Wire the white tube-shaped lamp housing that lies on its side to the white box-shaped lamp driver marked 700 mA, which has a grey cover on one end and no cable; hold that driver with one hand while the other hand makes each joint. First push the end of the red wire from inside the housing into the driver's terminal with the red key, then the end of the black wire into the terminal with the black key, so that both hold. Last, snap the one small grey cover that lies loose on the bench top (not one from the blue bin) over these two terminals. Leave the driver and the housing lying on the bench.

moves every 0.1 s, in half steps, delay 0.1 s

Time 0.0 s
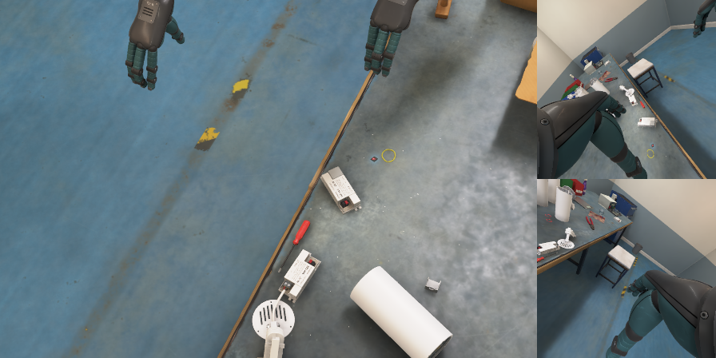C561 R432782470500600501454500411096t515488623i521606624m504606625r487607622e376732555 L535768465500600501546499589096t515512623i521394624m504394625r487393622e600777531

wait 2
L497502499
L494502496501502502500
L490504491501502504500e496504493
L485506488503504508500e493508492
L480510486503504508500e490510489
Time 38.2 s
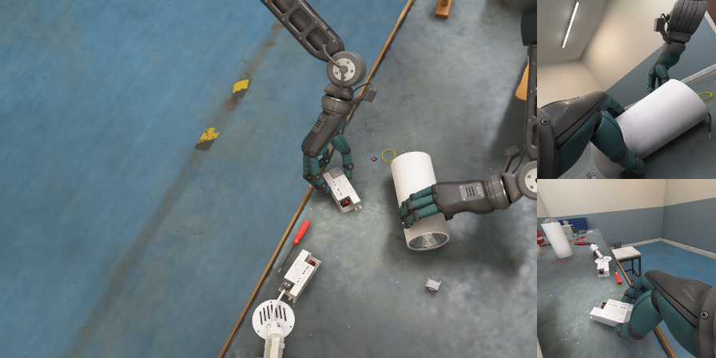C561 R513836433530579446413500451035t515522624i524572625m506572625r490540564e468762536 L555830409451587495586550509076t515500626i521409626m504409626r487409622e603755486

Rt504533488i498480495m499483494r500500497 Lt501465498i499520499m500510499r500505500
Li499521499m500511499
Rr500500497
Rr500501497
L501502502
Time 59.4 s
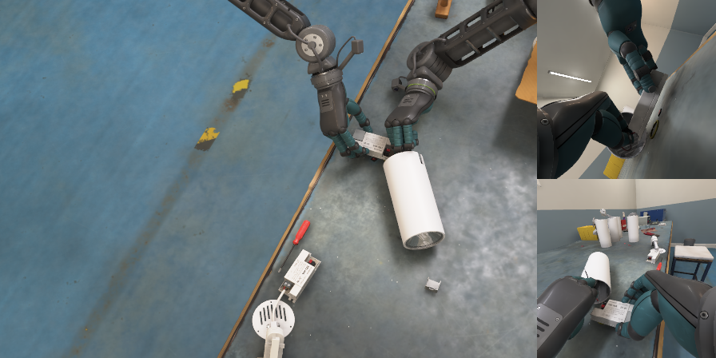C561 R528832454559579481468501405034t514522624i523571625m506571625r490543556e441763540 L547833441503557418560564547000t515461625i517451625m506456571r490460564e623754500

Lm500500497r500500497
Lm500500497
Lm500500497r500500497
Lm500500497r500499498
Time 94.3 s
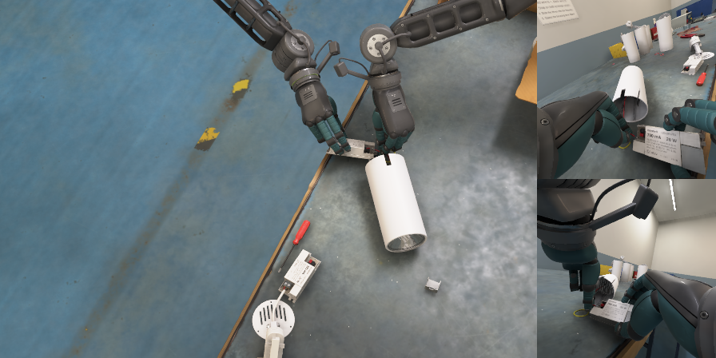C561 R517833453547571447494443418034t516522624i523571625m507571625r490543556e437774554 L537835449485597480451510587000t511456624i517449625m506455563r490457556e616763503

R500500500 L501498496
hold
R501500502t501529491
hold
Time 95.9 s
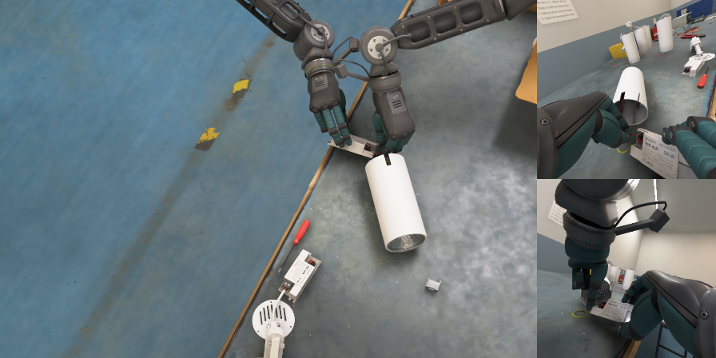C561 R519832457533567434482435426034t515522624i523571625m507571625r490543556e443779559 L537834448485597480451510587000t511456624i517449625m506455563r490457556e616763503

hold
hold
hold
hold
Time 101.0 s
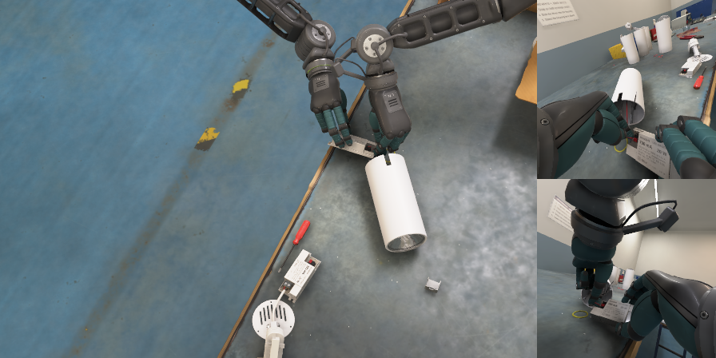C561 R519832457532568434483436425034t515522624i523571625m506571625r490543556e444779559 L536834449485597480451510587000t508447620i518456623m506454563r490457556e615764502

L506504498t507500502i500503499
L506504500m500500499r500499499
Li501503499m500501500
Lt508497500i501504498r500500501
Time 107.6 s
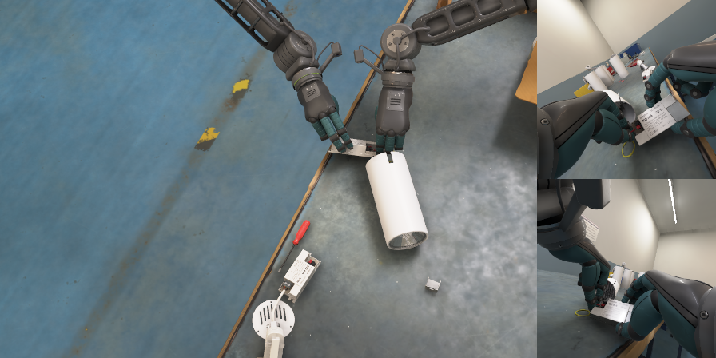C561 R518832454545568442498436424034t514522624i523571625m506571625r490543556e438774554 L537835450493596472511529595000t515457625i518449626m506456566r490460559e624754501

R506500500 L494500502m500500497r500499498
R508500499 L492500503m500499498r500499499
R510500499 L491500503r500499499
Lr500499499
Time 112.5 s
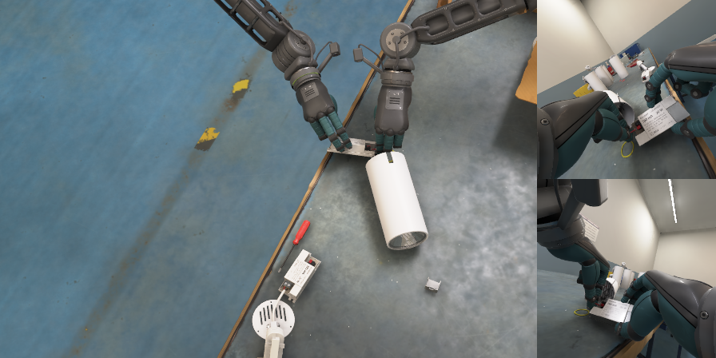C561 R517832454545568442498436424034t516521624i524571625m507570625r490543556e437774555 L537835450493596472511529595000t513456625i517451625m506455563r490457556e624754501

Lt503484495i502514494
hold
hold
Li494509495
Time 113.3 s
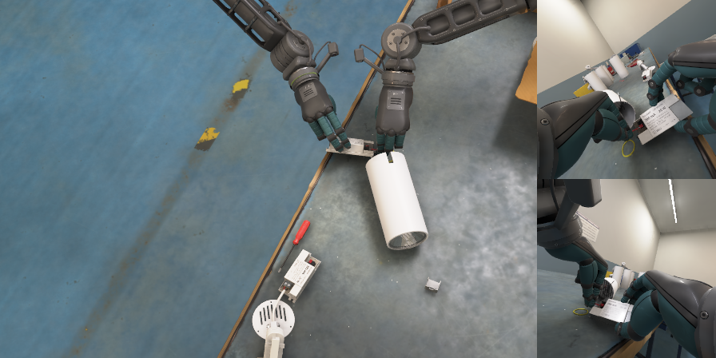C561 R517832454545568442498436424034t515521624i524571625m507570625r490543556e436774555 L538835450493596472511529595000t508452623i518454624m506454562r490457556e624754501

R492500501
R490500501 Lt508487496i502511495
Lt508485495i502513494
Lt509482493i503516492m501500501
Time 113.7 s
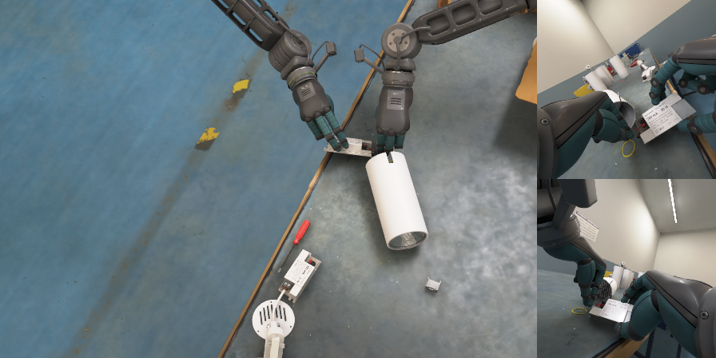C561 R515832455545568442498436424034t516521624i524571625m507570625r490543556e435774555 L538835450493596472511529595000t508452623i518455623m506454562r490457556e624754501

Lt509480492i503518491
Lt509477491i504520489
Lt509475489i504522487
R500500500 L501500502t509479491i504518490r500500501
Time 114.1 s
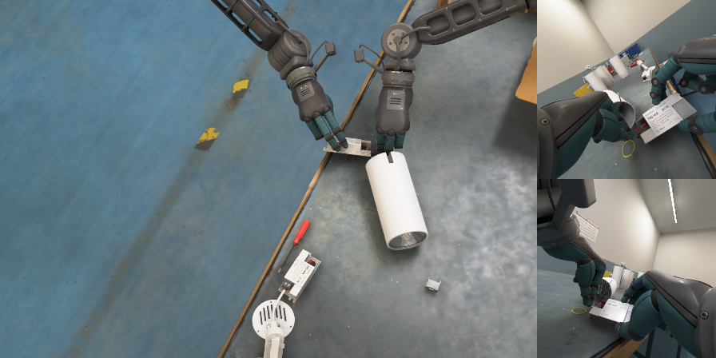C561 R515832455545568442498436424034t516521624i524571625m507570625r490543556e435774555 L537835450493596472511529595000t508452623i518457623m506454562r490457556e624754501

R504500499 L499500504t508493497i501504497m500502506r500501504
R508500497 L498500507t507510501i498488502m500504508r500501505
R510500499 Lt507516501i497482503m500502511r500503507
Lt508519502i496479504r500502507
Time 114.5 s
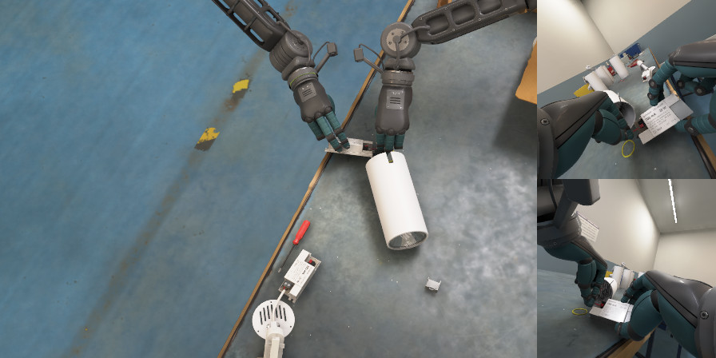C561 R517832454545568442498436424034t516521624i524571625m507570625r490543556e436774555 L537834450493596472511529595000t508454622i518454622m506457569r490459561e624754501

R503500501 Lt509519502i496478504m500499505r500501505
L501492502t504507501i498486501m500500502
R502500499 L502478506t500500501i499492500
L502466506503504497500
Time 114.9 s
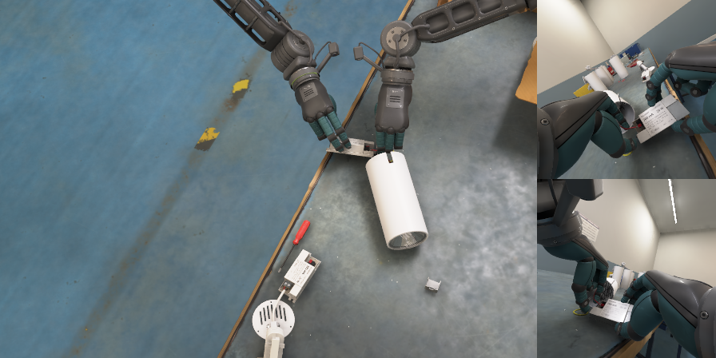C561 R517832454545568442498436424034t516521624i524571625m507570625r490543556e437774555 L537833451493596472511529595010t516470624i515432625m506456574r490460566e625754501

L501462502508510491500t499497500i500499500
L497464497511518484500i500503500
L494472494516522480500i500507500
L493476492520524477500i501507500
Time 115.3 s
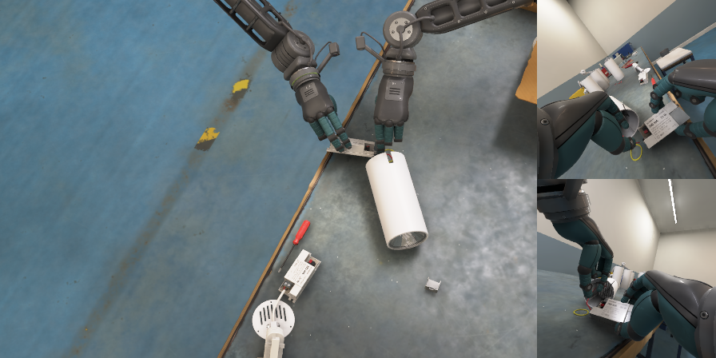C561 R517832454545568442498436424034t516521624i524571625m507570625r490543556e437774555 L537826451499598480523520595007t515467625i515434626m506456574r490460566e626748499

L492476490520524477500
L492476490520526477500
L490476491520526477500i500501500
L492476490520524477500e483480470
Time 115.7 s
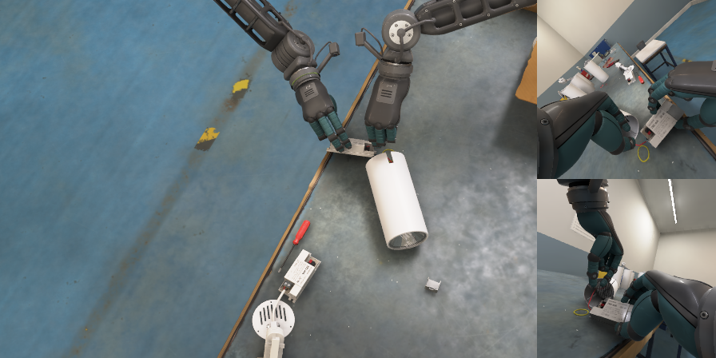C561 R517832454545568442498436424034t516521624i524571625m507570625r490543556e437774555 L536821450513599492541502591004t515467624i516439626m506456574r490460566e625744494

L490478491520524477500
L489480487520524477500
L487486485520524477500
L481492481520526478500
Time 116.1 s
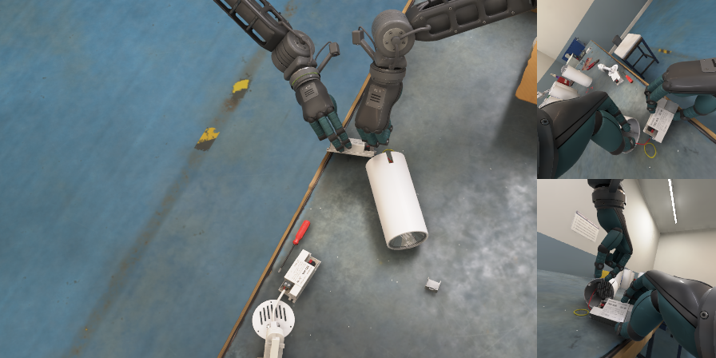C561 R517832454545568442498436424034t516521624i524571625m507570625r490543556e437775555 L535818447529596501555483582004t515467624i516439626m506456574r490460566e620742488

L477498476520526478500
L477500474518524477500
L477500474518524477500
L477500476520524477500
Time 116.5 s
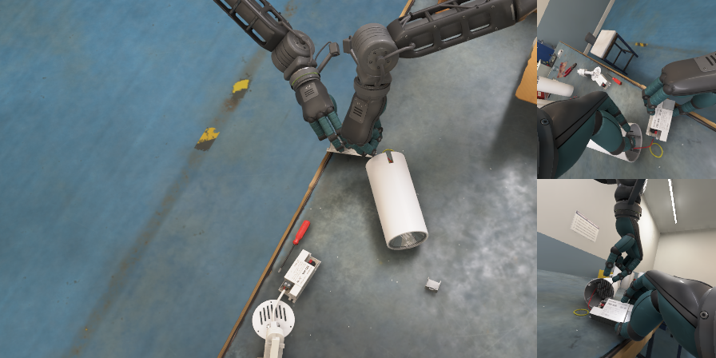C561 R517832454545568442498436424034t516521624i524571625m507570625r490543556e437775555 L531817443542591506563466570004t515467624i516439626m506456574r490460566e612743483

L477500476520524477500
L478500478516522480500
L484500482512518485500
L492500490508510491500
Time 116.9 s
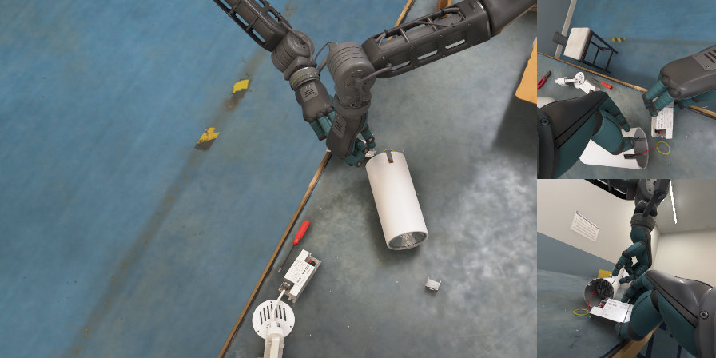C561 R517832454545568442498436424034t516521624i524571625m507570625r490543556e437775555 L527817439556582509566448554004t515467624i516439626m506456574r490460566e600744478

hold
L500500500
L498500501500500500500
hold
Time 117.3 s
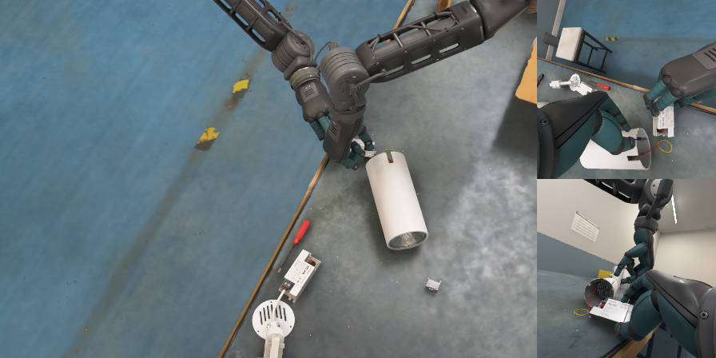C561 R517832454545568442498436424034t516521624i524571625m507570625r490543556e437775555 L527817438559580509566445551004t515467624i516439626m506456574r490460566e597744476

L500500500
L504504499
L508506497
L509510497
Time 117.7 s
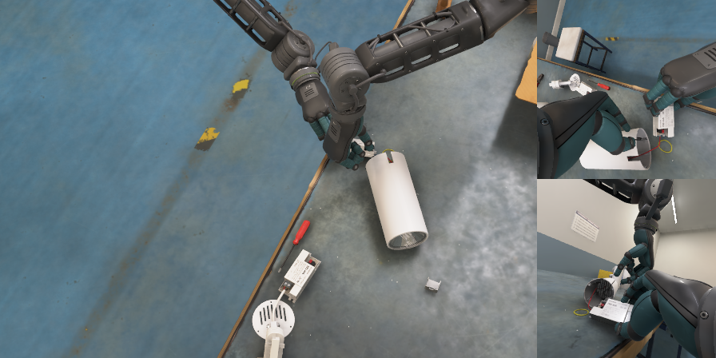C561 R517832454545568442498436424034t516521624i524571625m507570625r490543556e437775555 L527817438559580509566445551004t515467624i516439626m506456574r490460566e597744477

L511512496
L512514498
L512512498
L509510497
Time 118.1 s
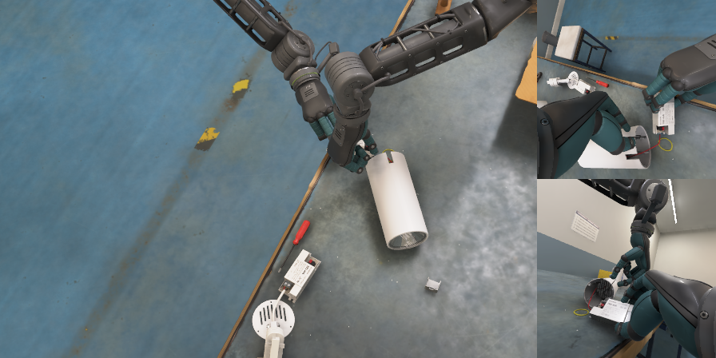C561 R517832454545568442498436424034t516521624i524571625m507570625r490543556e437775555 L529820437559580509566445551004t515467624i516439626m506456574r490460566e598745477

L508508497
L506504498
hold
hold
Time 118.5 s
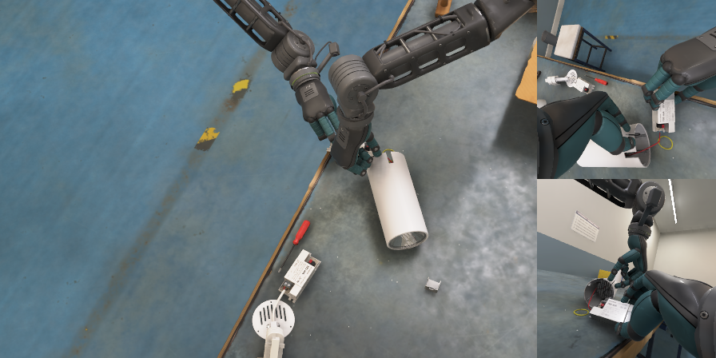C561 R517832454545568442498436424034t516521624i524571625m507570625r490543556e437775555 L531821437559580509566445551004t515467624i516439626m506456574r490460566e599745478

hold
hold
hold
Lt499495500i500505500
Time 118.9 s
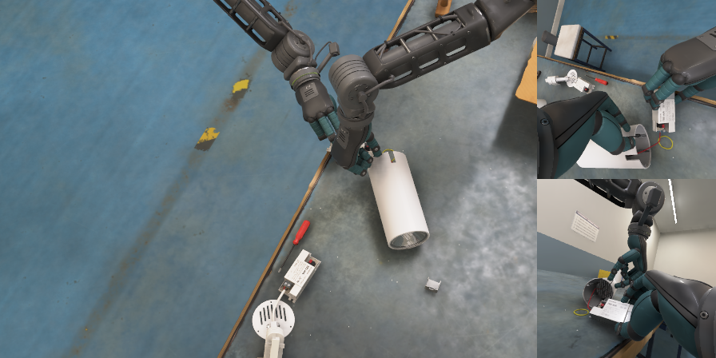C561 R517832454545568442498436424034t516521624i524571625m507570625r490543556e437775555 L531821437559580509566445551004t515467624i516439626m506456574r490460566e599745478

hold
Lt500495500i501506500
Lt500495500i501506500
Lt501495500i501506500
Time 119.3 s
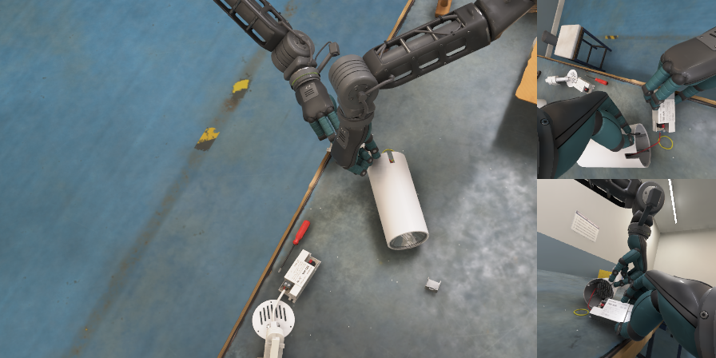C561 R517832454545568442498436424034t516521624i524571625m507570625r490543556e437775555 L531821437559580509566445551000t515462624i516444626m506456574r490460566e599745477

Lt500495500
Lt501495498i501506498m500500499
Lm500500497r500500497
Lt501493498i501505499
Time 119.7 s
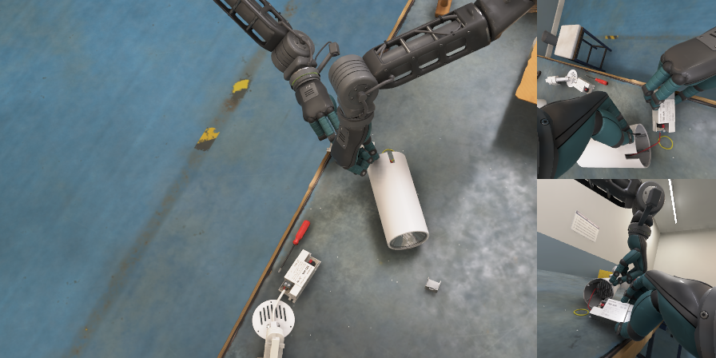C561 R517832454545568442498436424034t516521624i524571625m507570625r490543556e437775555 L531821437559580509566445551000t515458624i517452624m506456573r490460565e599745477

Lt500498500i499498501r500500498
Lt501496500m500500501r500500501
Lt501494499i500504499m500500501r500500501
Li501504499m500500499r500499500
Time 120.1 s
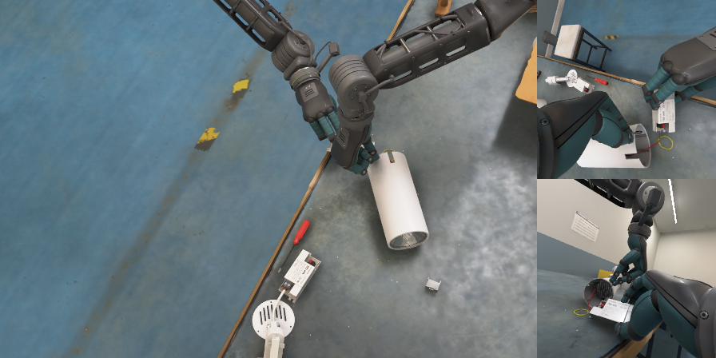C561 R517832454545568442498436424034t516521624i524571625m507570625r490543556e437775555 L531821437559580509566445551000t514459625i517449626m506456572r490460564e599745477

Lm500500499r500500499
Lt502494498r500500499
hold
Lt502494498i501506498
Lt502495498i500505498m500500499r500500499
hold
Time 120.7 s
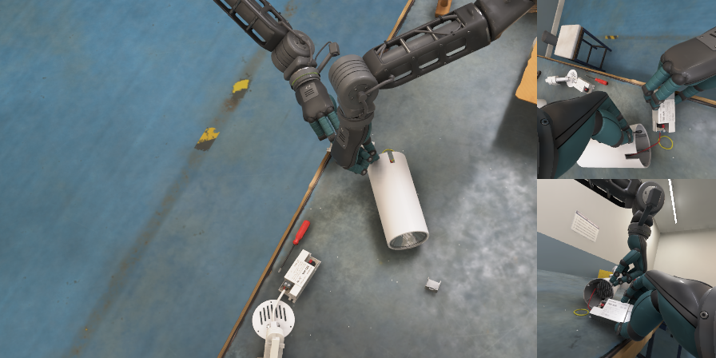C561 R517832454545568442498436424034t516521624i524571625m507570625r490543556e437775555 L531821437559580509566445551000t514458625i517448626m506456571r490460563e599745477

hold
Lt502494498i501505498m500500499
L495492497m500500499r500499499
L489478493t502495498m500500498
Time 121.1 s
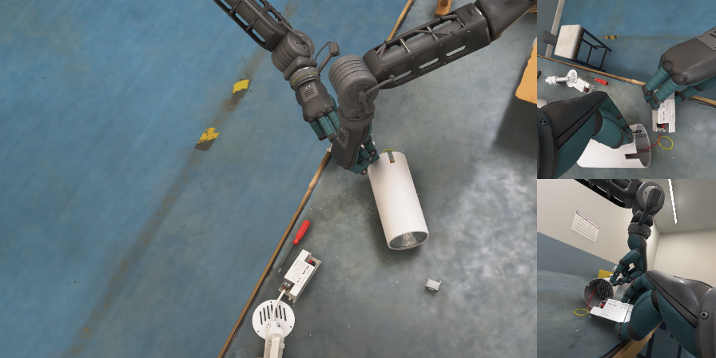C561 R517832454545568442498436424034t516521624i524571625m507570625r490543556e437775555 L531821437559580509566445551000t513458624i517448625m506456570r490460562e598745477

L490472495493496504500t502496499i501504499m500500499
L498478507484486510500t501502499i500498500m500500502r500501502
L508488518477478514500t501508500i499492501m500500505r500501504e542490513
Rm499488496 L510492524474476517500t501510500i499491500m500500505r500501504
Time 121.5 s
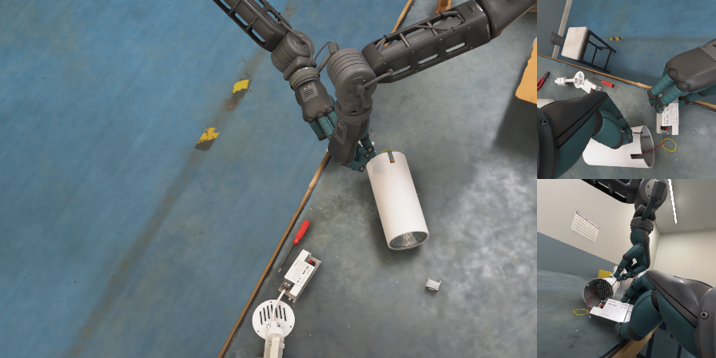C561 R517832454545568442498436424034t516521624i524571625m507570625r490543556e437775555 L529816437555583507565452558000t514459624i517447626m506456570r490459562e602744478

L511494521474476517500t501508500r500500503
L512496523474478517500t500504500
L513498525474478517500
L513498525474476517500t500499500i499500500
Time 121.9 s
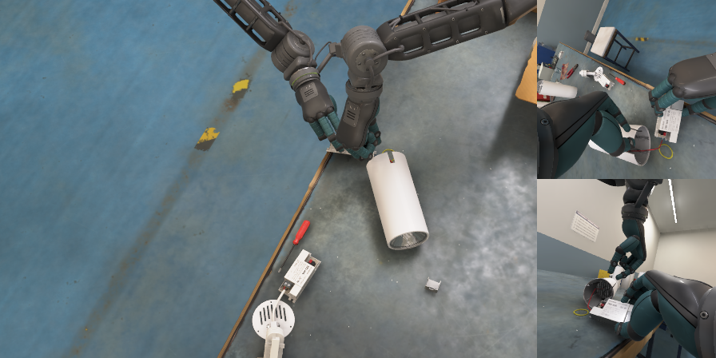C561 R517832454545568442498436424034t516522624i524571625m507571625r490543556e437774555 L531815441544590499559472576005t515468624i516439626m506456574r490460566e611743483

L512502523476476517500
L512512523476476517500
L515522525474478517500
L513528525474478517500
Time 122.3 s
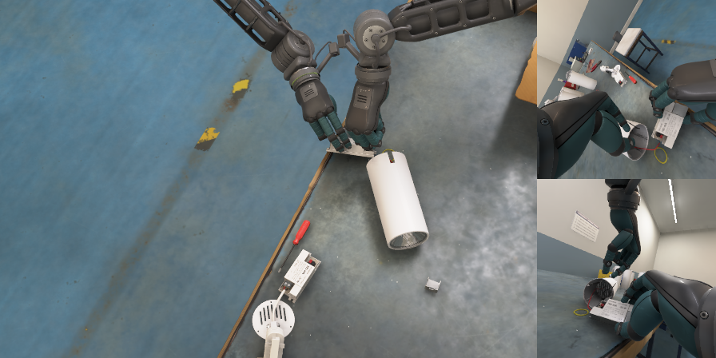C561 R517832454545568442498436424034t516522624i524571625m507571625r490543556e437774555 L533817446533594490548492588004t515467624i515439626m506456574r490460566e616746488

L513530525474476517500
L513530525474476517500
L513534521478480516500
L516544511481484513500
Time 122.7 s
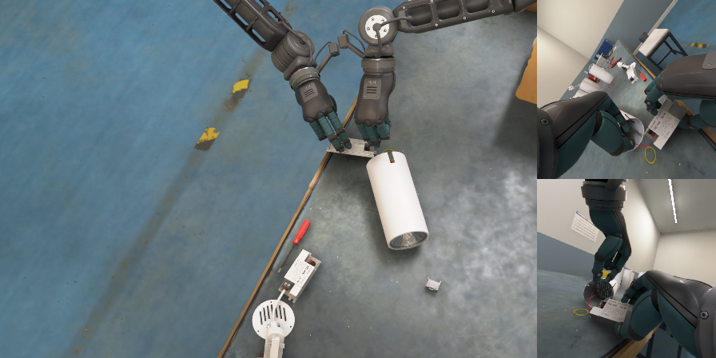C561 R517832454545568442498436424034t516522624i524571625m507571625r490543556e437774555 L535822451524594478533514593004t515467624i515439626m506456574r490460566e618751493

L516548499488488508500
L515546493e493512504
L509532490498498501500
L506516494
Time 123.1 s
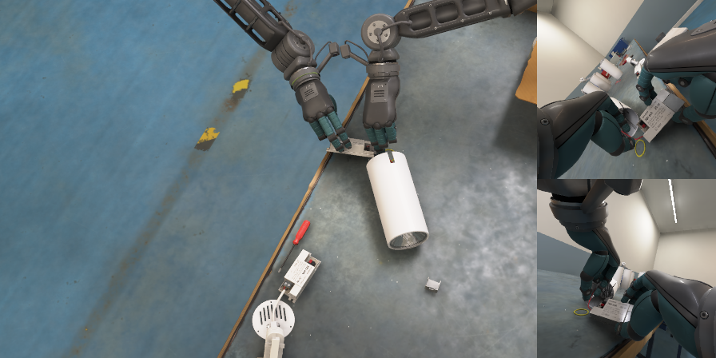C561 R517832454545568442498436424034t516522624i524571625m507571625r490543556e437774555 L538832450522594473526522594004t515467624i515439626m506456574r490460566e618754494

hold
L500500500
hold
hold
hold
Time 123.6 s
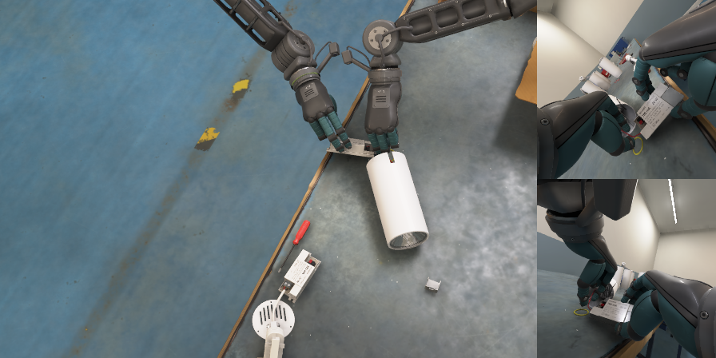C561 R517832454545568442498436424034t516522624i524571625m507571625r490543556e437774555 L539833450522594473525522594004t515467624i515439626m506456574r490460566e617754494

L500504500
L501508497
L503512497
L503514495
L503516495
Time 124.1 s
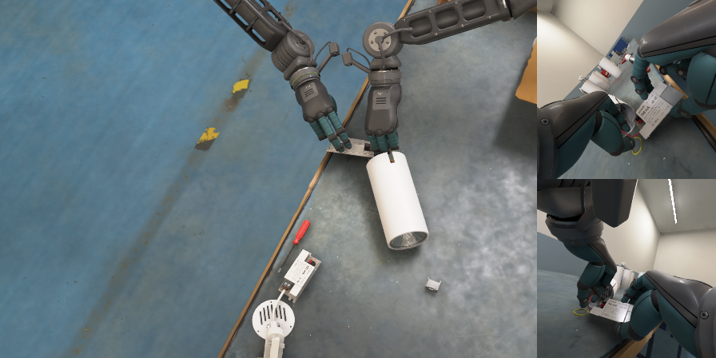C561 R517832454545568442498436424034t516522624i524571625m507571625r490543556e437774555 L539834449522594473525522594004t515467624i515439626m506456574r490460566e617755495

L503516495
L503512497
L503508497
L502504499
